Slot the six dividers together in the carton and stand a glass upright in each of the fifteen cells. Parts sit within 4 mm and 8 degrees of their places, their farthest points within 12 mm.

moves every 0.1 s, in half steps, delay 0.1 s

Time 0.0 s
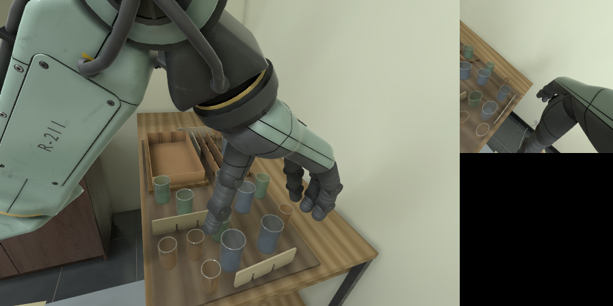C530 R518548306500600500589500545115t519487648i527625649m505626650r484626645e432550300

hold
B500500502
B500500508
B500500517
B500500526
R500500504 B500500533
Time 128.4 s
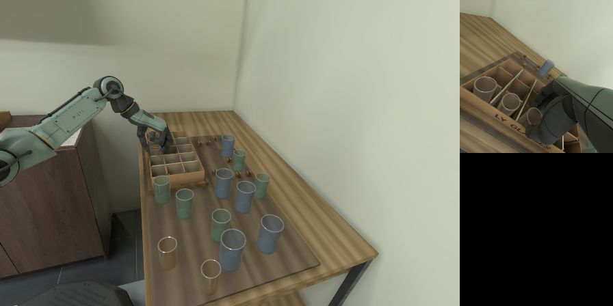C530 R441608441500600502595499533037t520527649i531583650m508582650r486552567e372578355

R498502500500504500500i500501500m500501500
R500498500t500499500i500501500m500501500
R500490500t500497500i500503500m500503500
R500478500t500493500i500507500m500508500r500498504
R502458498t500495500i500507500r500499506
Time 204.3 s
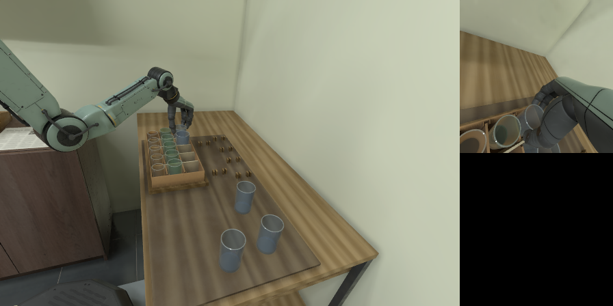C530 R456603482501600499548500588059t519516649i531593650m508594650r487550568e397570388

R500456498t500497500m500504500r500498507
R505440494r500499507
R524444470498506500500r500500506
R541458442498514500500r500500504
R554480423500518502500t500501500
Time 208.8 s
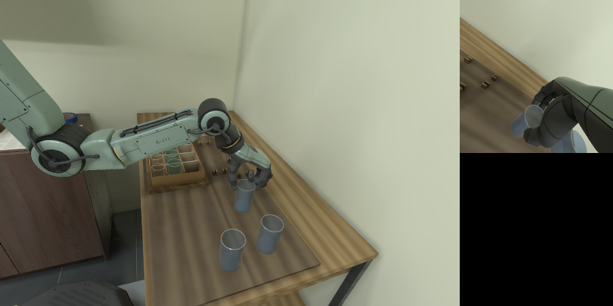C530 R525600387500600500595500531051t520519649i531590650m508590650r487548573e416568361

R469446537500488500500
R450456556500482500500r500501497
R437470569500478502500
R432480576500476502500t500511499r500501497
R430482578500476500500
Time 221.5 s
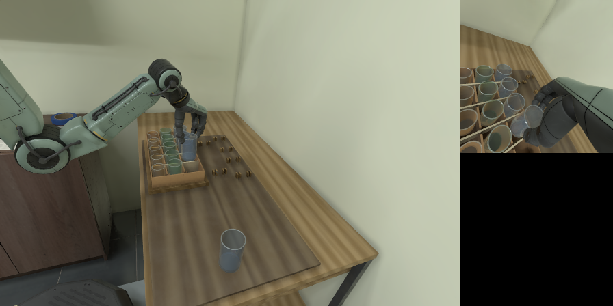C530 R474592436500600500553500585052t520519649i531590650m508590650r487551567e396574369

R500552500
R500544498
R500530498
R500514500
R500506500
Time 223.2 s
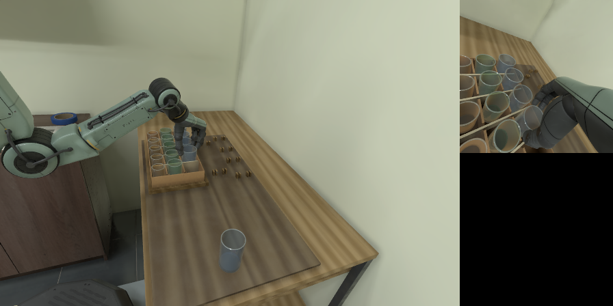C530 R474600435500600500555500583065t520513649i531597650m508597650r487550569e393575367

R515444465500510500500r500499507
R527460436498518500500r500500505
R535480415498524502500t500501500i499500500
R540498402500528502500r500500502
R542506398500528500500
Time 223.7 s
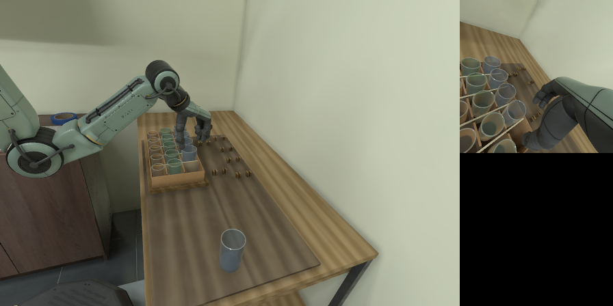C530 R480589420500600500568500574069t520512649i531600650m508600650r487548579e395575364

R542508398498528500500
R544508398498530500500
R544508398498530498500
R542508398498528498500
R542508398498530500500
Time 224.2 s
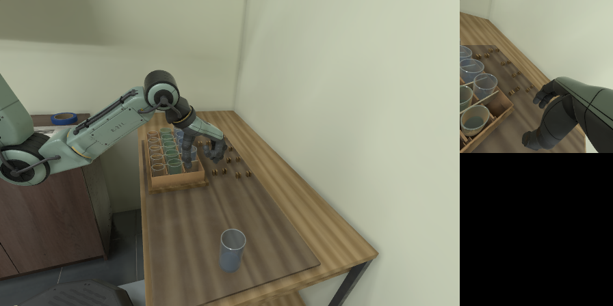C530 R492591392500600501585500552068t520512649i530600650m508600650r487548579e395576358

R544508398498530500500
R544508398498530498500
R544508398498528498500
R544508398498528500500
R544508398498530500500
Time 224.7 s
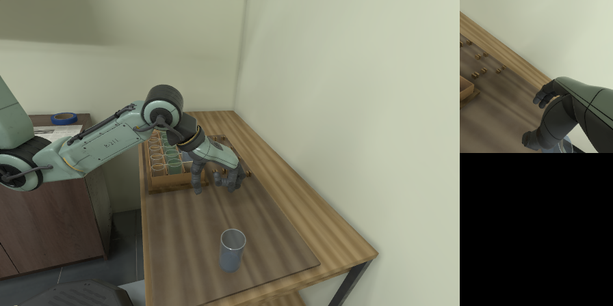C530 R504593364500600501596500527068t520512649i530600650m508600650r487548579e400574353

R542508402498528498500
R535510415498524498500
R529512431498520498500
R520514452498514500500
R514514471498510500500
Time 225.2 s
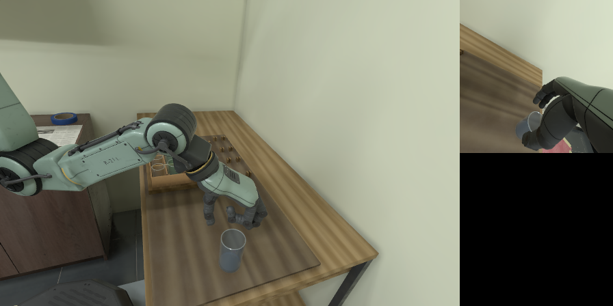C530 R513596341500600500600500505068t520512649i530600650m508600650r487548579e406572348

R507514485
R504510496500502498500
R500504500
hold
hold
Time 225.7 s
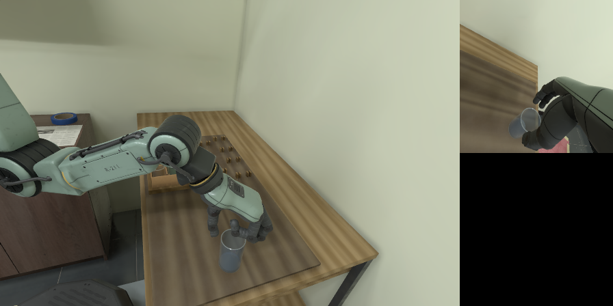C530 R515599338500600500600500501068t520512649i530600650m508600650r487548579e406572348

hold
R500514500t500503500i500497500m500496500
R500526500t500504500i500495500m500495500
R500526500t500504500m500495500
R500518500t500504500i500495500m500495500
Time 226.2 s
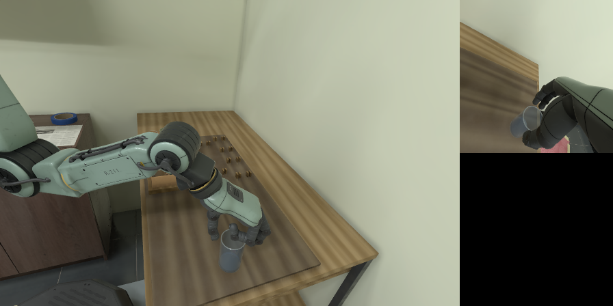C530 R515603338500600500600500502061t520516649i530595650m508595650r487548579e405573348

R500510500t500504500i500495500m500494500
Rt500504500i500495500m500494500
Rt500499500i500495500m500500499
Rt500502500i500499500m500499500
Rt500507499i500499499m500497499r500500499
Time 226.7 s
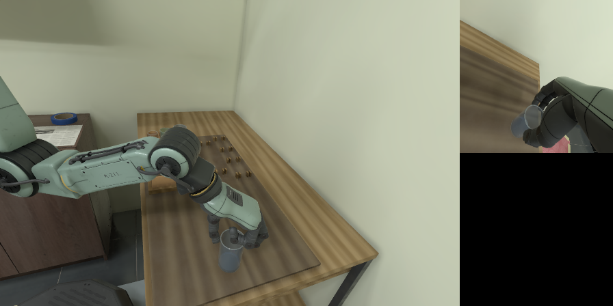C530 R515604338500600500600500501055t520517649i530590650m508591650r487548579e404573349

Rt500511498i500497499m500495499r500500496
R500490500t500511498i500496499m500495498
R498478504i500494500m500493499r500500496
R490468525500502500500r500500497
R480464548500506500500r500500497
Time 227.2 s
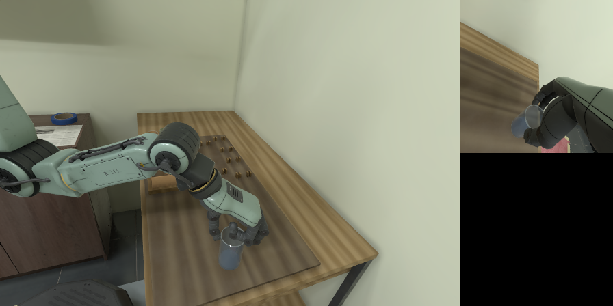C530 R514600340500600500600500501052t519519648i531590650m509590650r487548574e404573349

R468468573500508500500t501511499r500501497
R459476592500510500500
R458480600500512500500i499496499r500501497
R456482600500512502500
R456482600500512502500r500501497
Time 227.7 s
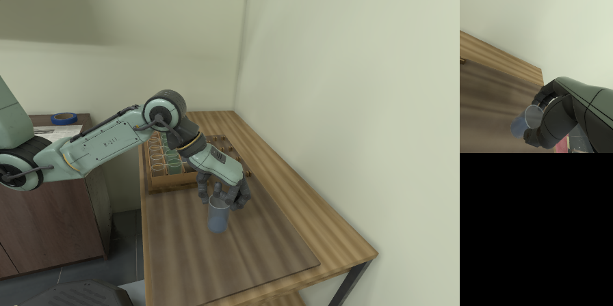C530 R504593364500600500600500491052t520519648i531590650m509590650r487550570e396575357

R458480602500510502500
R458480602500510500500
R456482600502512500500t501511499r500501499
R456482602502512502500
R458482600500510502500
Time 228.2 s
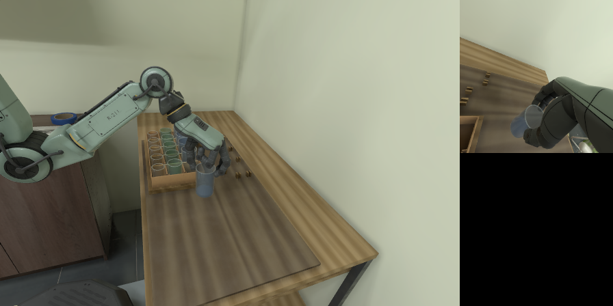C530 R492588392501600500598499479052t520519648i531590650m509590650r487551567e393576364

R460482598500510502500
R460484596502510502500
R465488583502510502500
R471494567500508502500
R482500548500504502500
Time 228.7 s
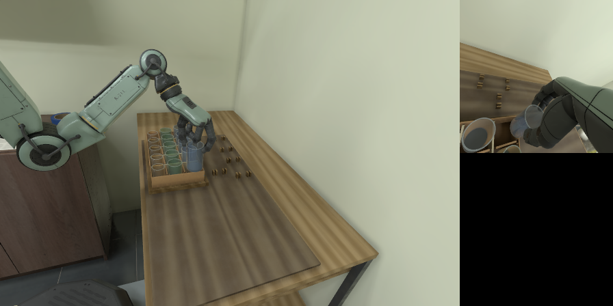C530 R481585416500600499595499470052t520519648i531590650m509590650r487551567e395574374

R488504531502502502500
R493504517
R496506506500500500500
R500504500500500500500
R500502498
